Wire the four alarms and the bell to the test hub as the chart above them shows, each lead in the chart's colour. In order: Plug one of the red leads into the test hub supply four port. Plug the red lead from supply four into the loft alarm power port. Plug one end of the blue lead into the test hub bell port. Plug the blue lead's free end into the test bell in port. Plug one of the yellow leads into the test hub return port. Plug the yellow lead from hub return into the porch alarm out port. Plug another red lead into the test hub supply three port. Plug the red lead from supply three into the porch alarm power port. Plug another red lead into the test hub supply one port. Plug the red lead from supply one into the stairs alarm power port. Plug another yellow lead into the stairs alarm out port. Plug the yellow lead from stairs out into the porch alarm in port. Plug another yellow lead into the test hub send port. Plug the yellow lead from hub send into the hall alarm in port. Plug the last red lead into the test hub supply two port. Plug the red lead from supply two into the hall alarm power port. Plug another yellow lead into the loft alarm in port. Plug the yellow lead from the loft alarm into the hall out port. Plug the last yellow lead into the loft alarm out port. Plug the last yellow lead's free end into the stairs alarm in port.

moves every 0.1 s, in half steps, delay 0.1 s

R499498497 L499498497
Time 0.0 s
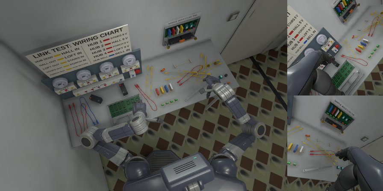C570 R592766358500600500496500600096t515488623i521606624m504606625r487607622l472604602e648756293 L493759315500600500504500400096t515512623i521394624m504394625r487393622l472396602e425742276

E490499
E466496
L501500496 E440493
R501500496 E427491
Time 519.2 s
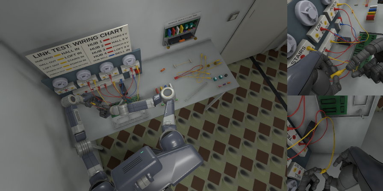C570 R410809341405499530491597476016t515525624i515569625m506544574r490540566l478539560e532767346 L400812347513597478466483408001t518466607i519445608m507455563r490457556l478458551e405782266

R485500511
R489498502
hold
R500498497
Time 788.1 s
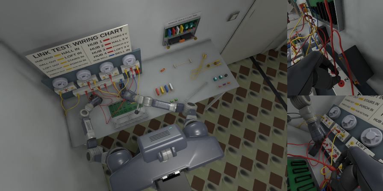C570 R453837367455587520421450535001t518534607i519555608m506545563r490543556l478542551e574811335 L389848375461542582408474469000t515461624i516445626m507455564r490458557l478459552e414809257

L496502511
L493504512498500499500
L496502511
L496498509
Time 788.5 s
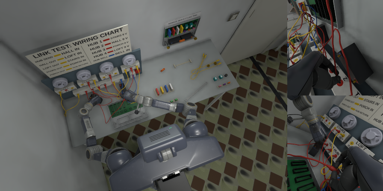C570 R452837367455587520421450535001t518534607i519555608m506545563r490543556l478542551e574811335 L387849378461544581408474470000t515461624i516445626m507455564r490458557l478459552e413808261

L497498507
L498498506
L500498504
L500498504
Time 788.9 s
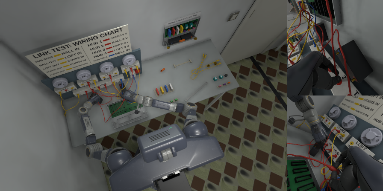C570 R453837367455587520421450535001t518534607i519555608m506545563r490543556l478542551e574811335 L386849380461544581408474470000t515461624i516445626m507455564r490458557l478459552e413807263

L500498504
hold
hold
hold
L500496504
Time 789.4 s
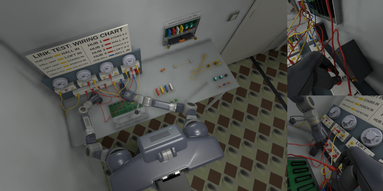C570 R452837367455587520421450535001t518534607i519555608m506545563r490543556l478542551e574811335 L386849380461544581408474470000t515461625i516445626m507455564r490458557l478459552e413807264

L500496506
L498496512
L496496516
L495496518
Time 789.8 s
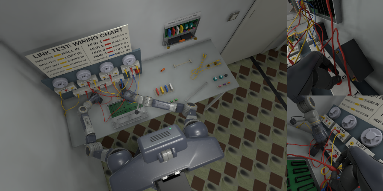C570 R453837366455587521421450535001t518534607i519555608m506545563r490543556l478542551e574811335 L386850381462544581408475470000t516461624i516445626m507455564r490458557l478459552e413806266

L494494521
L494494521
L496496516
L494496515
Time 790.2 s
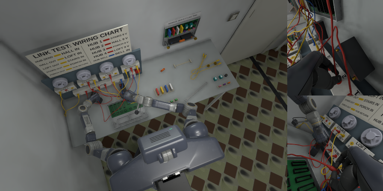C570 R453837366455587521421450535001t518534607i519555608m506545563r490543556l478542551e574811336 L386849383462544581408475470000t517461624i516445626m507455564r490458557l478459552e412805268

hold
hold
L498496506
L501496498
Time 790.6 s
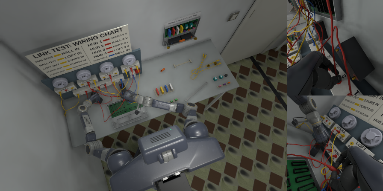C570 R453837366455587521421450535001t518534607i519555608m506545563r490543556l478542551e574811336 L385849383462544581408475470000t518461624i516445626m507455564r490458557l478459552e412805268

L501498496
L504498495
L504498495
hold
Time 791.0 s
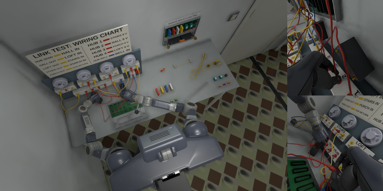C570 R453837367455587520421450535001t518534607i519555608m506545563r490543556l478542551e574811336 L386849382461544581408474470000t516461625i516445626m507455564r490458557l478459552e413806266

Lt499492498i501508498m500500501r500499500
Lt499493498i501506498m500501502r500500501l500500501
Lm500501503r500500502l500500502
Lt500493498r500501503l501501502
Lm500500502
L501498496
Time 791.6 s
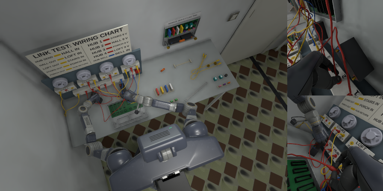C570 R452837367455587520421450535001t518534607i519555608m506545563r490543556l478542551e574811335 L386849382461544581408474470000t515461625i516444626m507456567r490459560l479460554e413806266

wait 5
Lt500495499i501505499m500500501r500500501l500500501
Lt500503499i500498499m500501503r500500502l500500502
Lt500511500i499491500m500501504r500500504l500501504
Lt500513499i499488499m500501504l500501504
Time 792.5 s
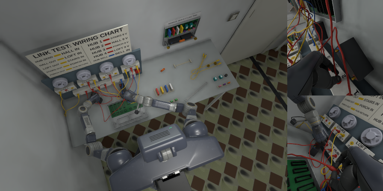C570 R453837367455587520421450535001t518534607i519555608m506545563r490543556l478542551e574811335 L385849382461544581408474470000t515462625i516443626m507457569r490459561l478460556e413806265

Lt500511500m500501503l501501503
Lm500500502r500500502
Lm499499502
hold
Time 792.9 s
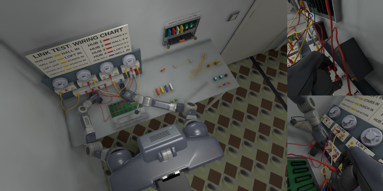C570 R452837367455587520421450535001t518534607i519555608m506545563r490543556l478542551e574811335 L385849382461544581408474470015t515474624i515432625m507458573r490459564l479461559e413806265

L504496495r500501501
L509494488e496500488
L514490475i500501500e496504473
L519480462e499510457
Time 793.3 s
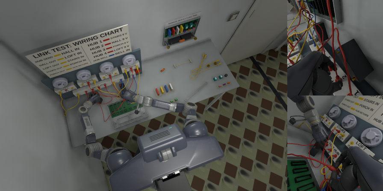C570 R452837367455587520421450535001t518534607i519555608m506545563r490543556l478542551e574811335 L387848379461544581408474470017t515475624i515431625m506457574r490460566l479461559e412807262

L520464454e499508448
L521444452
L520432454
L520426454
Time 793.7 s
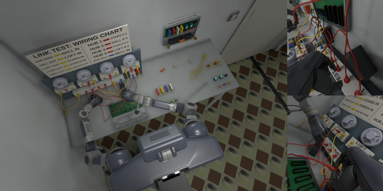C570 R452837367455587520421450535001t518534607i519555608m506545563r490543556l478542551e574811335 L391838369461543581408474470016t515475624i515431625m506457574r490460566l479461559e412808249

L524424449e491490451
L531426441e495490447
L541430439499500502500
L548434441500502506500
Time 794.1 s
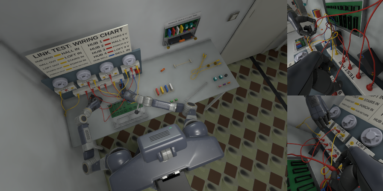C570 R452837367455587520421450535001t518534607i519555608m506545563r490543556l478542551e574811336 L397822357461543581408474470016t515475624i515431625m506457574r490460566l479461559e412807237

R503494499 L560442455501508520500
R504484501 L573452472503516536500
R506466507 L582462488503522548500e489486489
R506448511 L587468497503524555500e481480504
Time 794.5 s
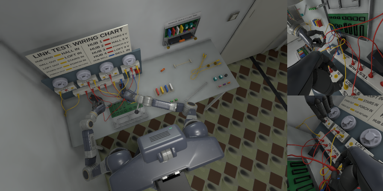C570 R453833367455587520421450535001t518534607i519555608m506545563r490543556l478542551e575809337 L412811350460532586415452478016t515475624i515431625m506457574r490460566l479461559e412806231

R507434516 L590468500503526559500e478482517
R506430517500498500500 L591468498505526560500e477482532
R503438527498494493500 L588470500506526558500
R494452543496486483500 L584470500504524555500
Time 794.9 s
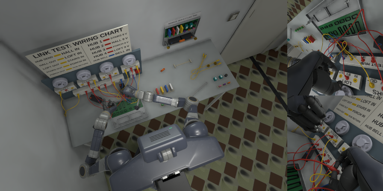C570 R454819372456588519419452534001t518534607i519555608m506545563r490543556l478542551e575798347 L432803350468512594441420491016t515475624i515431625m506457574r490460566l479461559e407802237

R489466556496480477500e472378568 L577474502502520550500
R489476562496478473500e454412542 L566482502503516537500
R487486557494474472500e438444523 L559488503503512527500
R488486549494472470500e425462512 L563490503502510522500
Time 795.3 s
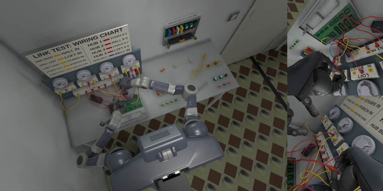C570 R451815385473596510406471520001t518534607i519555608m506545563r490543556l478542551e566777358 L447799351478502598467406495016t515475624i515431625m506457574r490460566l479461559e404798251

R496486528495466464500 L581498507501506515500
R505486504492460459500 L596504513500502506500
R517486479491460456500 L596504518501500503500
R525488463492464459500 L584502515
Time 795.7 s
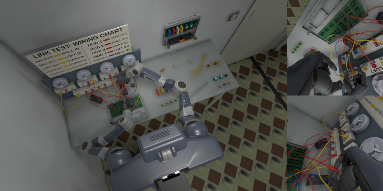C570 R453812387501600500400501493001t518534607i519555608m506545563r490543556l478542551e548767358 L466799355481500598474403495016t515475624i515431625m506457574r490460566l479461559e410800273

R522490466494474470500 L562500507
R514494475498484482500 L538500502
R508498486499492491500 L519500501
R504500495500498496500
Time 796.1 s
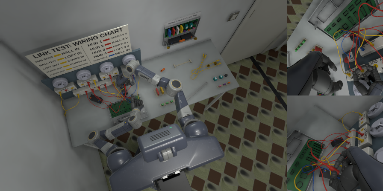C570 R456811382517599499404516479001t518534607i519555608m506545563r490543556l478542551e541763357 L475799356480500598475403495016t515475624i515431625m506457574r490460566l479461559e417801283

hold
hold
hold
hold
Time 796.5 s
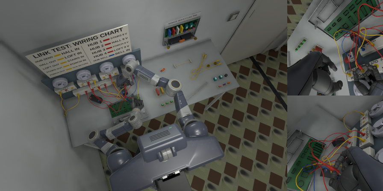C570 R456811382518598499404517479001t518534607i519555608m506545563r490543556l478542551e541763357 L475799356481500598474403495016t515475624i515431625m506457574r490460566l479461559e416801283

hold
L501500498
L495504507
L488512519
Rt501512495 L479522533502502501500
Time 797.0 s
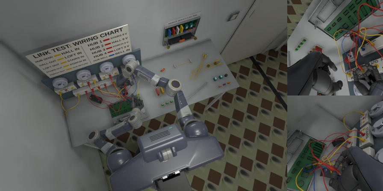C570 R456811382518598499404517479001t518534607i519555608m506545563r490543556l478542551e541763357 L474800358481500598474403495016t515475624i515431625m506457574r490460566l479461559e416801281

L468530544
L464530544502502501500
L462526537
L461518528
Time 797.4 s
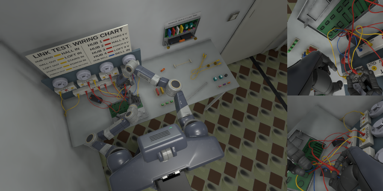C570 R456811382518598499404517479000t518535607i519555608m506545563r490543556l478542551e541763357 L467806367482499598475403494016t515475624i515431625m506457574r490460566l479461559e412800276

L462512520
L470506516
L480502518
L492500516
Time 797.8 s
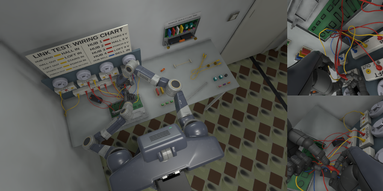C570 R456811382518598499404517479000t518535607i519555608m506545563r490543556l478542551e541763357 L459809372482498598475403494016t515475624i515431625m506457574r490460566l479461559e409799273

L500500511
L503498503
hold
hold
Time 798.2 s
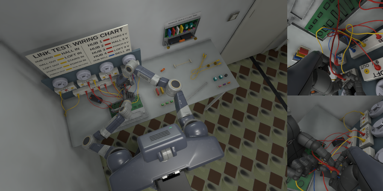C570 R456811382518598499404517479000t518535607i519555608m506545563r490543556l478542551e541763357 L459809374482499598475403494016t515475624i515431625m506457574r490460566l479461559e409798274

hold
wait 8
L501498498t500495500i500504500
L499498497
Lt500495500i500504500
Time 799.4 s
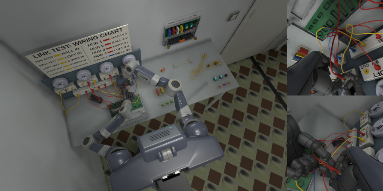C570 R456811382518598499404517479000t518535607i519555608m506545563r490543556l478542551e541763357 L458809374482499598475403494012t515472624i516434625m506457574r490460566l479461559e409798274

Lt500496500i500505500
L503500499t500496500
Lt500496500i500505500
Lt500496500i500505500
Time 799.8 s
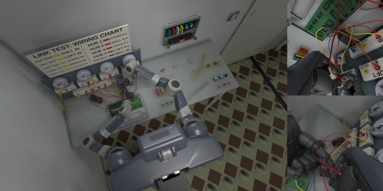C570 R456811382518598499404517479000t518535607i519555608m506545563r490543556l478542551e541763357 L458809374482499598475403494005t515467624i516439625m506456574r490460566l479461559e409798274

Lt500496500i501505500
Lt500496500i501505500
Lt500496500i501505500
Lt500495500i500501500
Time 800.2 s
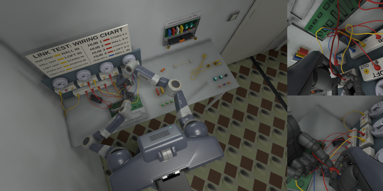C570 R456811382518598499404517479000t518535607i519555608m506545563r490543556l478542551e541763357 L458809374482499598475403494000t515463625i516443626m506456574r490460566l479461559e409798274

Lt500497499i500504499
R501498496 Lt500491497i501510497m501500497r500500497l500499498
Lt501491497i502512497l501500497
Lm500500497r500500497l501500497
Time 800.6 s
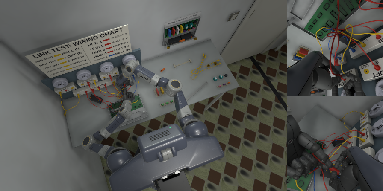C570 R456811382518598499404517479000t518535607i519555608m506545563r490543556l478542551e541763357 L458809374482499598475403494000t515462625i516445626m506456572r490460564l479461558e409798273

L502498501m500500497r500500497l501500497
Lt500490497i501510496m500500497r500500497
Lm500500497r500500497l500500498
Lm500500497r500500497l500500498
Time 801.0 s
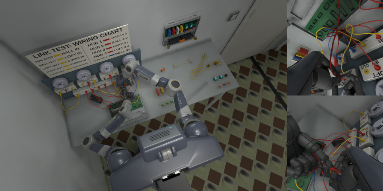C570 R456811382518598499404517479000t518535607i519555608m506545563r490543556l478542551e541763357 L458809374482499598475403494000t515462625i516445626m506456569r490460561l479461555e409798274

hold
Lm500500497r500499498l500499498
hold
hold
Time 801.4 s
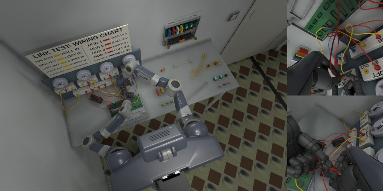C570 R456811382518598499404517479000t518535607i519555608m506545563r490543556l478542551e541763357 L458809374482499598475403494000t515462625i516445626m506456566r490460558l479460552e409798274

Lm500499498r500499499l500499499
hold
hold
Lr499498499l500499500
Rt500506497i501493495
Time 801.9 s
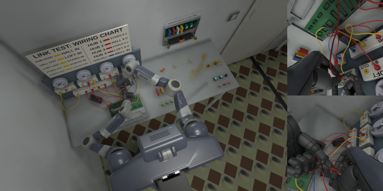C570 R456811382518598499404517479000t518535607i519555608m506545563r490543556l478542551e541763357 L458809374482499598475403494000t515462625i516445626m506455564r490459557l478459551e409798274

Rt501500500i500499500
Rt500498500i500501500
Rt500497500i500503500
Rt500496501i500504499
